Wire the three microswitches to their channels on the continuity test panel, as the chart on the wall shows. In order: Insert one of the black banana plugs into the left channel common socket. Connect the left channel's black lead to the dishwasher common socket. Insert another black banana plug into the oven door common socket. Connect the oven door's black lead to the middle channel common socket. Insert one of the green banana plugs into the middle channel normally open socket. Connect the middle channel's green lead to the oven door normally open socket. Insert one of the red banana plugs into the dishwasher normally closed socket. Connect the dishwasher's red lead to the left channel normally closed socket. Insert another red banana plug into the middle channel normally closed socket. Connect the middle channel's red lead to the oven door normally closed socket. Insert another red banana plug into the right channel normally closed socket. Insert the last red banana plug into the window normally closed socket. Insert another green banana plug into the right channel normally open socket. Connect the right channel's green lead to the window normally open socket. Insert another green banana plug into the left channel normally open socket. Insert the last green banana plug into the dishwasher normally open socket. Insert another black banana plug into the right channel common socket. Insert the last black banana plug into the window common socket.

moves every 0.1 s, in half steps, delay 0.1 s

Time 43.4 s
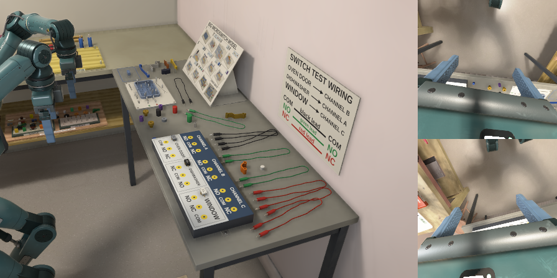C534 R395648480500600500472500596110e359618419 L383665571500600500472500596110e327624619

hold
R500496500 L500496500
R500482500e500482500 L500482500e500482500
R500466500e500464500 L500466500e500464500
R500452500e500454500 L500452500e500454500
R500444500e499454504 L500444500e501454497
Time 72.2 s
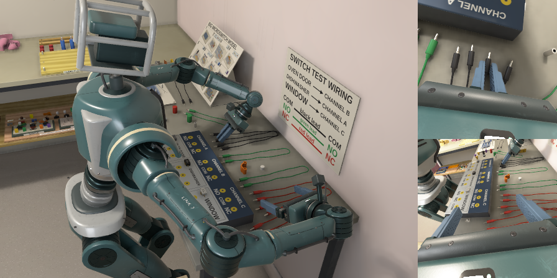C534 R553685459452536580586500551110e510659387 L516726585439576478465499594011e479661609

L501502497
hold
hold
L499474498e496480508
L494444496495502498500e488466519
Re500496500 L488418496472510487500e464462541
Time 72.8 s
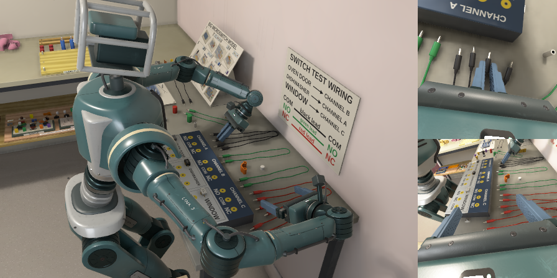C534 R553685459452536580586500551110e510660387 L516723584439576478466500594011e479660609

L480408492444520475500e440474553
Re500494500 L478412491430526464500e427486558
L483424487428530453500e425498552
L501436485432530441500e434508541
Re500498500 L519446483438532433500e451510528
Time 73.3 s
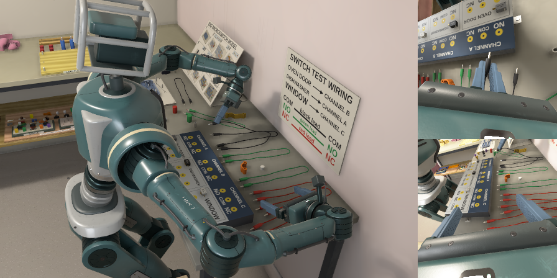C534 R553685459452536580586500551110e510659387 L512700581459574447499558581011e462654623

L521472476448534425500e455518522
L513494470457536422500e450526522
L485506471464538417500
L459516474472538415500
L444520475479538412500
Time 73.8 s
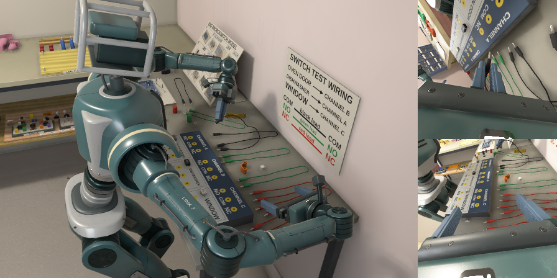C534 R553685459452536580586500551110e510659387 L511698574489569429567558546011e445661630

L440522475488538413500
L433526473495538415500
L429530472500534422500
L436528474501520449500
L450522478501508480500
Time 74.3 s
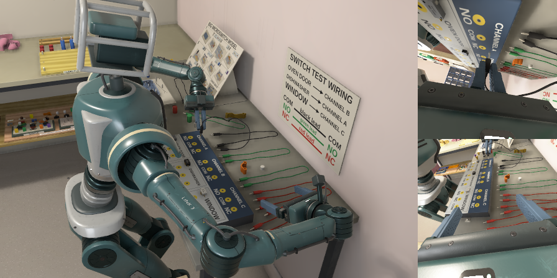C534 R553685459452536580586500551110e510659387 L496704568513565425598504520011e421662633

L470514487
hold
hold
L500500500500500500500
hold
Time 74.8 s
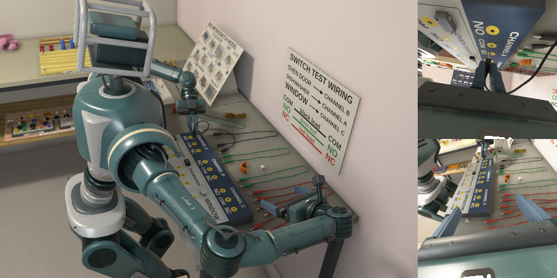C534 R553685459452536580586500551110e510659387 L491707566514565425598500518011e414660632

hold
L502508499497500499500
L504514501495500498500
L503516501
L500514500
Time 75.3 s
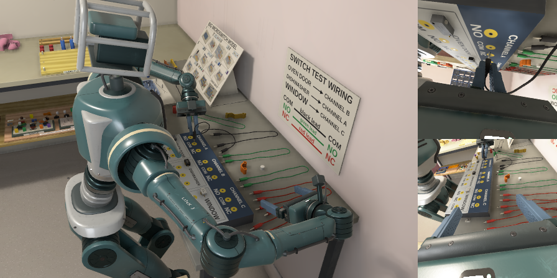C534 R553685459452536580586500551110e510659387 L491708566515564424598499518011e414660632

L500512500
L500512500
L500512500
L500510500e504496501
hold
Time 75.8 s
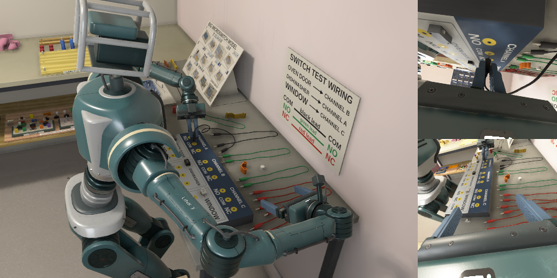C534 R553685459452536580586500551110e510659387 L491712566515563424598499518011e414661632

L500504500
hold
hold
hold
hold
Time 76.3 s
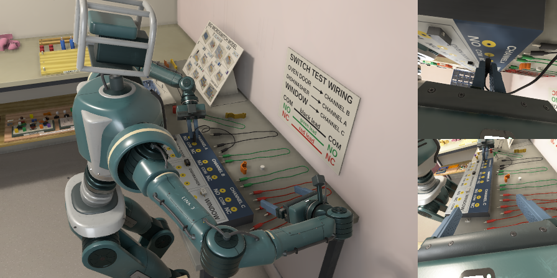C534 R553685459452536580586500551110e510659387 L491712566515563424598499518011e414661632

hold
L500508500
L500516500
L502520499
L500522500
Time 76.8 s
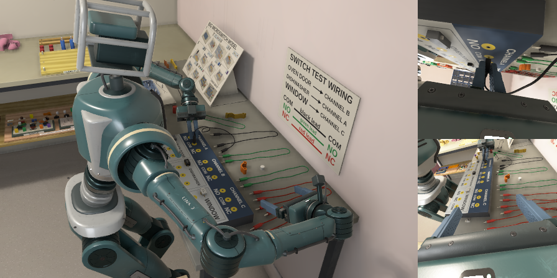C534 R553685459452536580586500551110e510659387 L491713566515563424598499518011e415661632

L502522499
L500518500
L500520500
hold
L500514500
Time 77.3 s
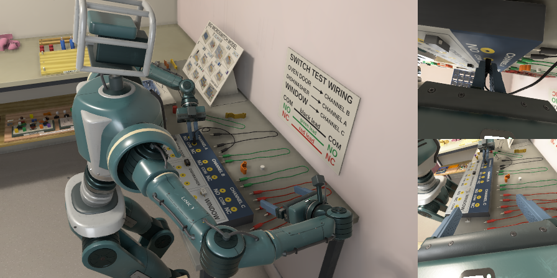C534 R553685459452536580586500551110e510659387 L491714566515562423598499518011e415662632

L500506500
L500502500
L500498500
hold
hold
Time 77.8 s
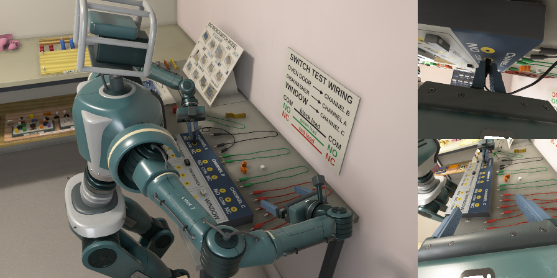C534 R553685459452536580586500551110e510659387 L491714566515563424598499518011e415662632

L501498502500500500516
hold
hold
hold
hold
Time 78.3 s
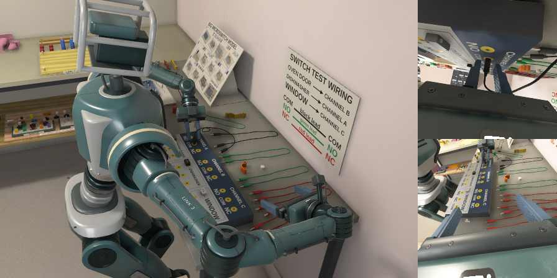C534 R553685459452536580586500551110e510659387 L491714566515563424598499518027e415661632

hold
L499490509
L496470525
L501446538499496509500
L512428540498490524500
L529430528497482546500
L540448511497474569500
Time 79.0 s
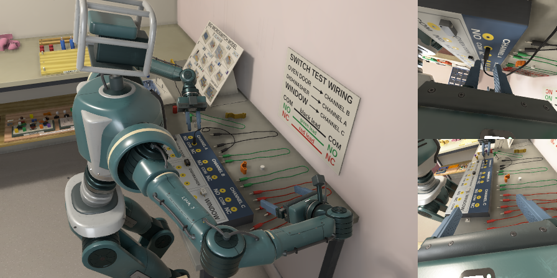C534 R553685459452536580586500551110e510659387 L493702573511564424597510523027e416659633

L547470500500466583500e598510501
L547484496506464587500e604502495
L545494495511462585500
L542502493518460585500
L542508493524460585500
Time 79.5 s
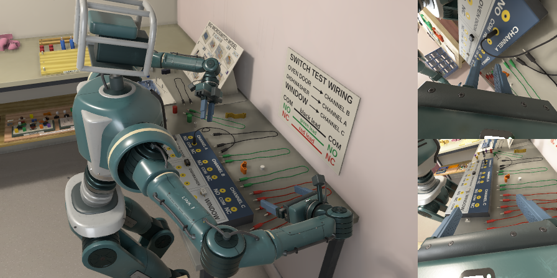C534 R553685459452536580586500551110e510659387 L504696573487566426555567550027e441660631

L542512493529460581500
L540518494535458579500
L538524495540458577500e582484462
L537530497545458573500e580482457
L537536497549458567500e576484452
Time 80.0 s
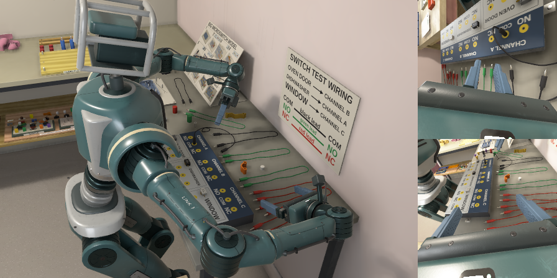C534 R553685459452536580586500551110e510658387 L515700572463568437481561577027e464657622

Re500506500 L535544498554458563500e576492445
L535554498557458558500e574500440
L533554499548464545500
L528550501528478526500
L516540503512490510500
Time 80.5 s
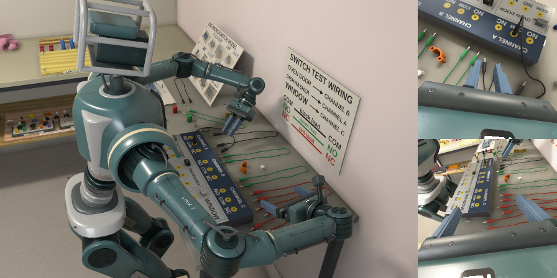C534 R553685459452536580586500551110e510659387 L524712572448571452435504576027e481658607

L507522502
L503506501502500499500
hold
hold
L494510494
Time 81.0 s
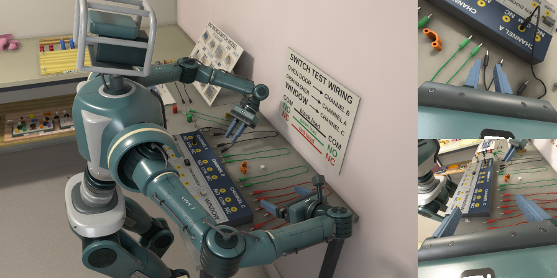C534 R553685459452536580586500551110e510659387 L525716572447571453434499575027e482659606

L487522488500498500500
L481530481500496500500
L479532482
L485530486
L490526491
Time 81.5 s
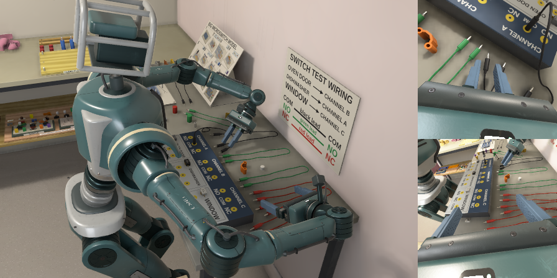C534 R553685459452536580586500551110e510659387 L522722569448571453432499574027e480662608

L497520497
L500514500
L500508500
hold
hold
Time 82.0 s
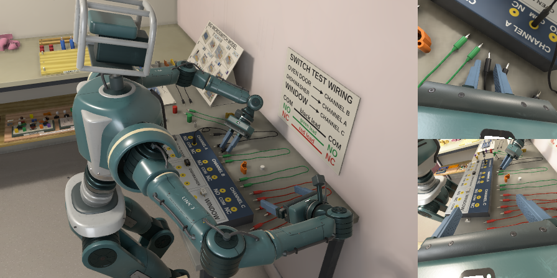C534 R553685459452536580586500551110e510659387 L521726568448571453432499574027e480664608

L500502500500500500473
hold
hold
hold
hold
hold
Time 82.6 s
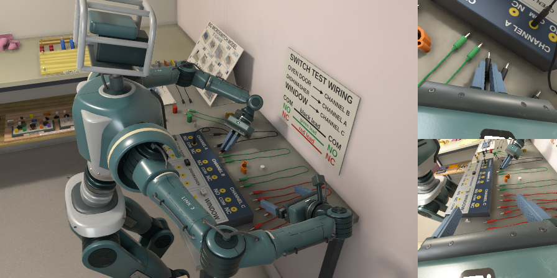C534 R553685459452536580586500551110e510659387 L521726568448571453432499574011e480664608

hold
hold
hold
hold
hold
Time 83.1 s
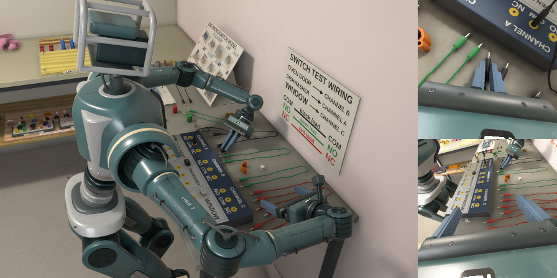C534 R553685459452536580586500551110e510659387 L521726568448571453432499574011e480664608

L497472499e497478510
L496438499
L492398503500496500500
L486378503498494501500
L482366502498490501500e464438536
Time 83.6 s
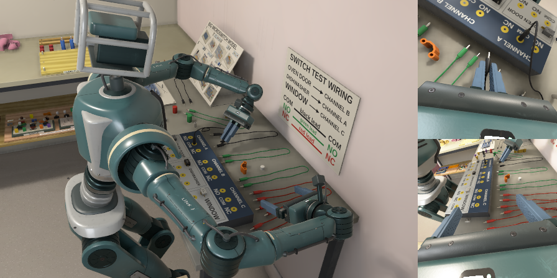C534 R553685459452536580586500551110e510660387 L520711568449571452431500572011e478658611

L478368499497488499500e461438533
L475370496490502491500e468442524
L473378490482524479500
L472382487472542470500
L470390481468554465500
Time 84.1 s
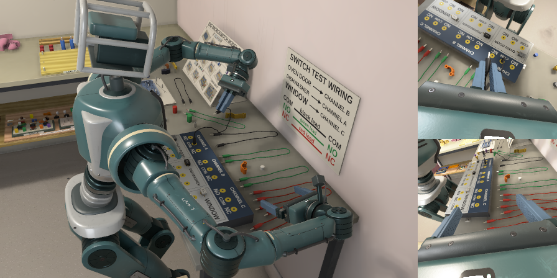C534 R553685459452536580586500551110e510660387 L513675566453571448440518578011e468642619

L470404475466562463500
L470412464463568462500e514476486
L471428453461572463500
L470444441462574465500
L472468434461576467500
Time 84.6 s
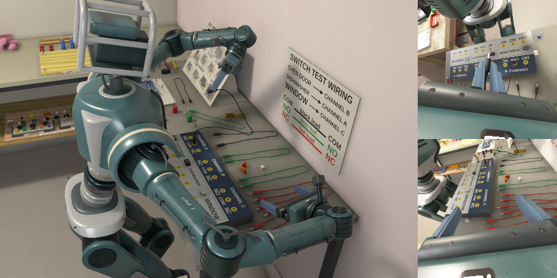C534 R553685459452536580586500551110e510659387 L506655558448572454498553585011e470637617

L476484428459580468500
L478498427458582471500e550516455
L482508426456582473500e548518451
L485518427455582476500e550518444
L485526429456582478500e547514441
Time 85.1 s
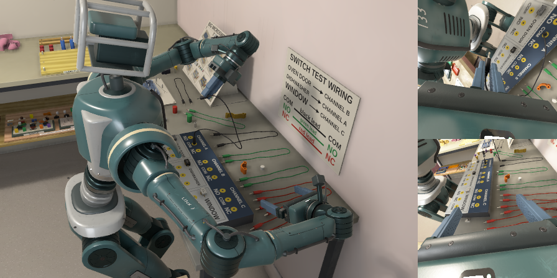C534 R553685459452536580586500551110e510659387 L500653539439573468562569538011e482641606

L486532431455584480500e542514440
L487534433453584483500e539510437
L485540435453584487500e535510437
L484546438454586489500e533514433
L482552443452586492500e531518432
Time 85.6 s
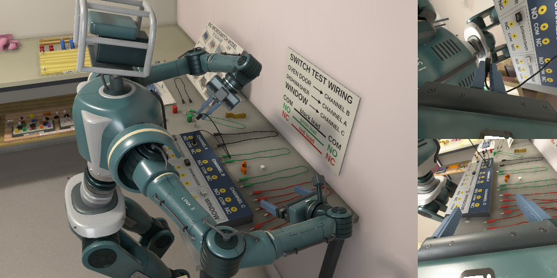C534 R553685459452536580586500551110e510660387 L496662521433573488570557457011e493644590

L478558450454584495500e523522441
L471570468454584497500e514518461
L468574488455582499500e505502479
L467582510456580503500e501490496
L470588523458578507500e498486505
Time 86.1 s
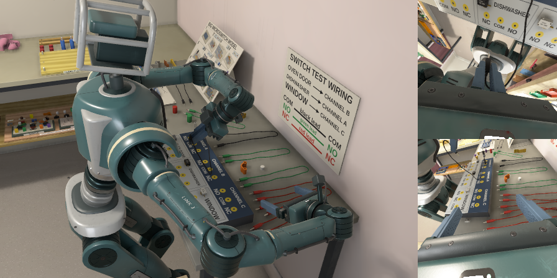C534 R553685459452536580586500551110e510660387 L489682513434574511509522403011e498648577

L473596526460572508500e498492507
L476604523467560508500e499514504
L483592512480536505500e502532499
L489568504e500532500
L496534499497502499500
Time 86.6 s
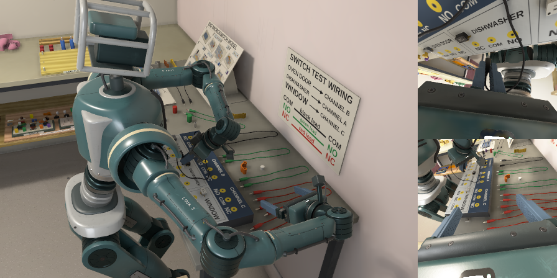C534 R553685459452536580586500551110e510660387 L483703518437575522467499406011e498650577

hold
L502500499
hold
hold
hold
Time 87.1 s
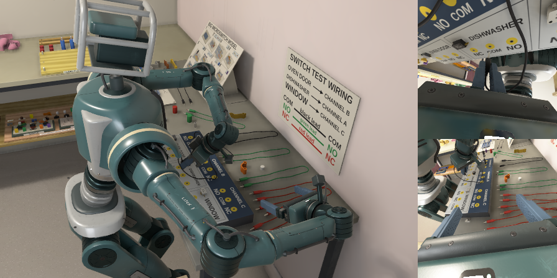C534 R553685459452536580586500551110e510659387 L483706518438575521466499406011e498652577

L500506500502500506500
L500512500503500509500
L500514500503500508500
L502512499
L500512500
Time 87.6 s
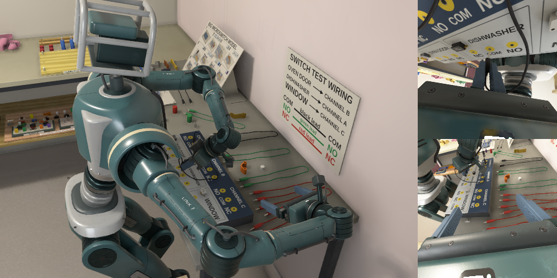C534 R553685459452536580586500551110e510659387 L483709518434572522467499406011e498655576

L500512500
L500512500
L500510500
L500506500
hold
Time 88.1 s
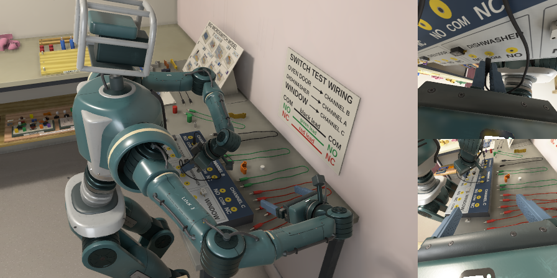C534 R553685459452536580586500551110e510659387 L483711518434572522466499406011e498656576

hold
L500510500
L500518500
L500522500
L500520500
L500522500
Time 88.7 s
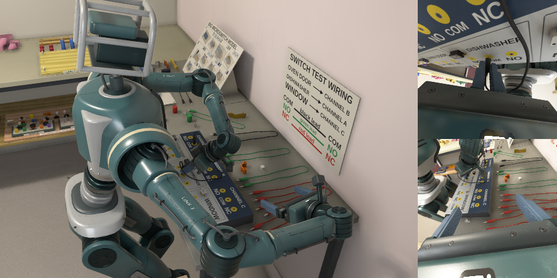C534 R553685459452536580586500551110e510659387 L483713518434571523466499406011e498657575

L500520500
L500520500
hold
L500512500
L500504500
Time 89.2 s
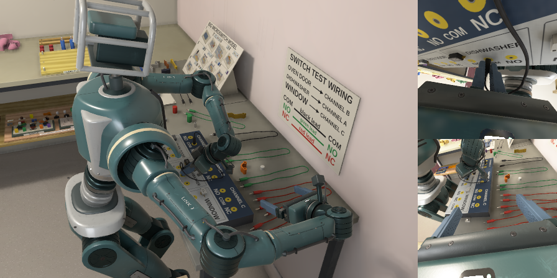C534 R553685459452536580586500551110e510659387 L483714518433570523466499406011e498659575

L500498500
L500494500e501488502
hold
hold
hold
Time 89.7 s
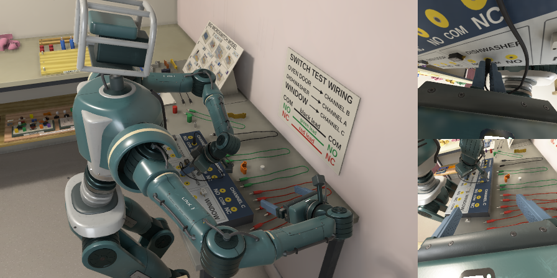C534 R553685459452536580586500551110e510659387 L483714518435572522467499406011e498657575

L500494500501500502516
hold
hold
hold
hold
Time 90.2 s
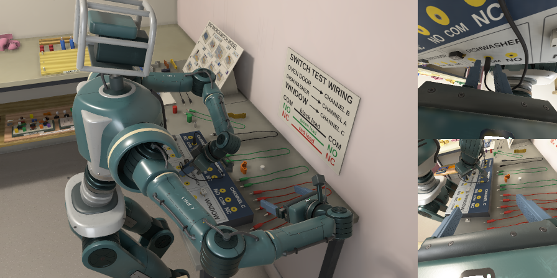C534 R553685459452536580586500551110e510659387 L483713518434572523467499406027e498657575

hold
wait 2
L509488497
L525466493e505462490
Re500498500 L542446504506492498500e504438492
L553432524517476494500e497434510
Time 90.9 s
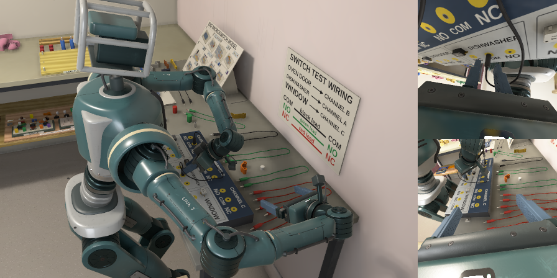C534 R553685459452536580586500551110e510660387 L487709517434572522467499406027e499654574

L555434546531456491500e489440529
L547454560543438489500e484448540
L540472564551428488500e479450543
L534484564555424489500e478454540
L528490562559424492500e480462533
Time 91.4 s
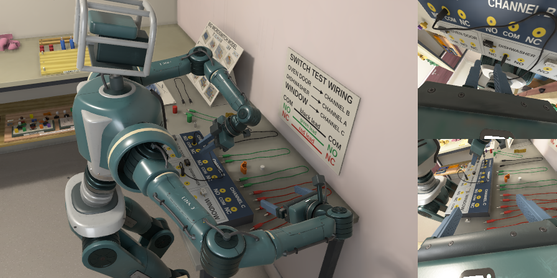C534 R553685459452536580586500551110e510659387 L500696532431572513522537410027e495637583

L527492558559422494500e480466528
L526496556559420494500e482476528
L524498555560420496500
L523500553561422497500
L523502551561422499500
